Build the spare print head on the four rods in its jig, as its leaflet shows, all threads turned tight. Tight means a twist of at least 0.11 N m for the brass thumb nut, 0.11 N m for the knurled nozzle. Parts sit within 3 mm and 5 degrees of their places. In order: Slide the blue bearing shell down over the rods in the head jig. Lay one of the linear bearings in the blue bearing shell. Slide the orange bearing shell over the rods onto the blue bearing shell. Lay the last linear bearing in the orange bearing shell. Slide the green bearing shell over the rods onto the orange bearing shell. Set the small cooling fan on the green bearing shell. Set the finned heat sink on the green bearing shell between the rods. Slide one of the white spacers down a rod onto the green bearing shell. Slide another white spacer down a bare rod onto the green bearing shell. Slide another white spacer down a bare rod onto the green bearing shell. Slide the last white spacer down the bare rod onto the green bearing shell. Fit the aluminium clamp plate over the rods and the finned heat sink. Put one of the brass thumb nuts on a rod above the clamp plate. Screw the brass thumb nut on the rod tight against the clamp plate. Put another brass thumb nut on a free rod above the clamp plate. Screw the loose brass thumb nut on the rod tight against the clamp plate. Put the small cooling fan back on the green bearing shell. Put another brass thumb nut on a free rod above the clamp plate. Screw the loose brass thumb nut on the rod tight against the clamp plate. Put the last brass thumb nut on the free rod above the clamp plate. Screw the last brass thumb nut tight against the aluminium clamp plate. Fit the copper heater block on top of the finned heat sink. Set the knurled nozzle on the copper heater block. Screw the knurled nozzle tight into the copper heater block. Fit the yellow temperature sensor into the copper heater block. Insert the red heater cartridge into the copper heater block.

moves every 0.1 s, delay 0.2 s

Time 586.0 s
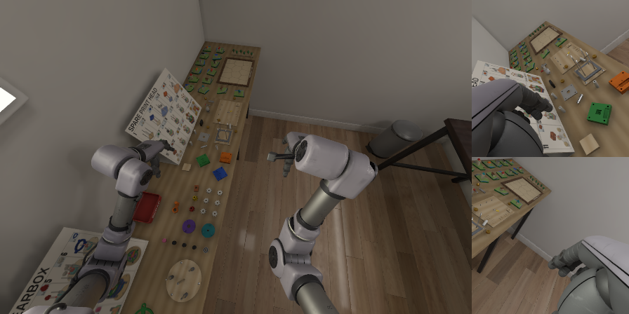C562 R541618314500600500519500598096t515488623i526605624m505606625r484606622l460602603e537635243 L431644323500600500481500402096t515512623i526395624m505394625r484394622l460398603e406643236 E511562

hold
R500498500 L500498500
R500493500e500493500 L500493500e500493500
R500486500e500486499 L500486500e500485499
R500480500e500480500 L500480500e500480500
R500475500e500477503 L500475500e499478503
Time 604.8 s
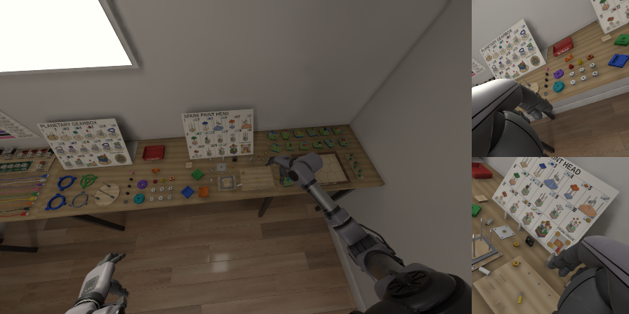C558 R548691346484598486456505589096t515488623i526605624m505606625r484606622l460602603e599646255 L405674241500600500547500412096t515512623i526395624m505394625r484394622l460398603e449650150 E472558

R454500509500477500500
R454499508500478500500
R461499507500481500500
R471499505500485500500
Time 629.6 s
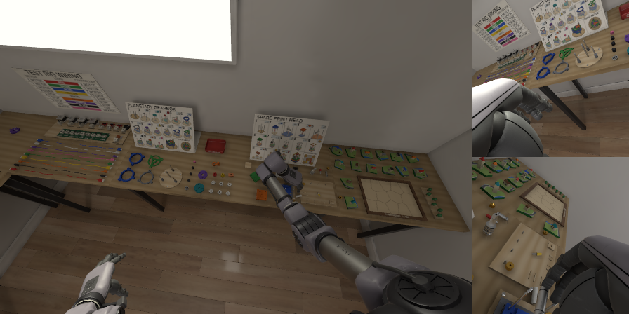C558 R573708343507600498597492475025t515526624i523571626m505561624r485591624l464585609e559645271 L405671242500600500547500412096t515512623i526395624m505394625r484394622l460398603e449647150 E472558

Rr499508498l499503499
Rr499508498
Rr499508498
Rr499508498l500501500
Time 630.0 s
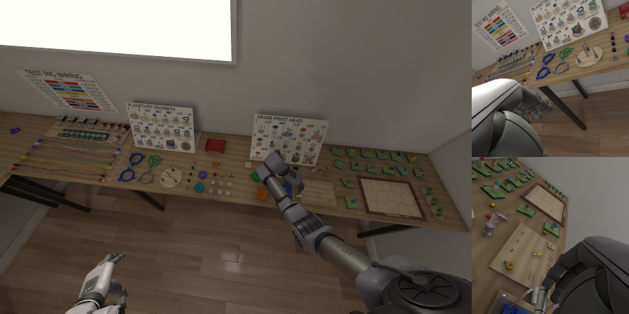C558 R573708343507600498597492475025t515526624i523571626m505561624r484601623l462593607e559645271 L405671242500600500547500412096t515512623i526395624m505394625r484394622l460398603e449647150 E472558

Rr499508497
Rr499508497l500502500
hold
hold
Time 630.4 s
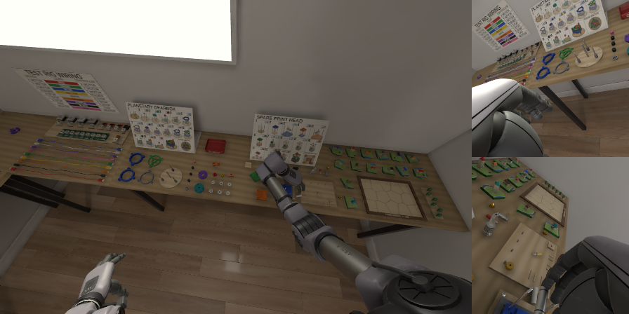C558 R573708343507600498597492475025t515526624i523571626m505561624r483612620l462594607e559645271 L405671242500600500547500412096t515512623i526395624m505394625r484394622l460398603e449647150 E472558

R499506500500501500500
R498512500500503500500
R498517500
R499519501
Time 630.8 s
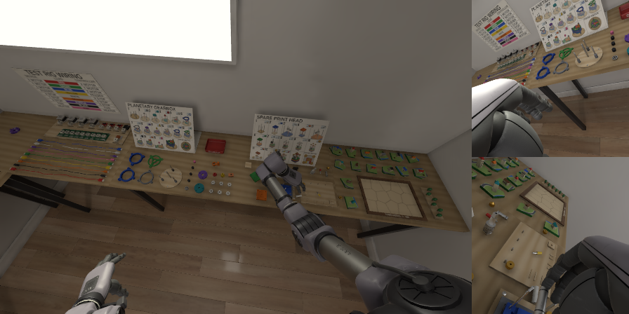C558 R573709343507600498596492474025t515526624i523571626m505561624r483617618l462596606e559645272 L405671242500600500547500412096t515512623i526395624m505394625r484394622l460398603e449647150 E472558

R500520500
R500520500
R500521500
R500521500
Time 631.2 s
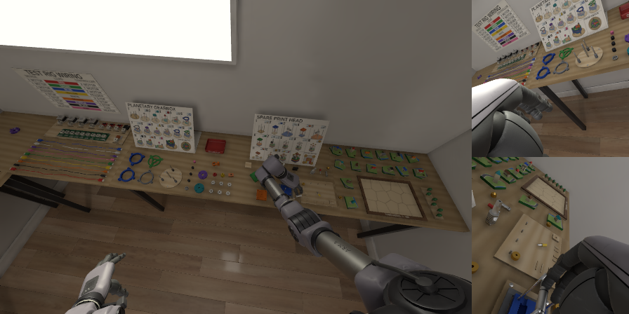C558 R572717343507600498596492472025t515526624i523571626m505561624r483617618l462596606e556643275 L405671242500600500547500412096t515512623i526395624m505394625r484394622l460398603e449647150 E472558

R500517501
R500513500
R500509500
R500506500
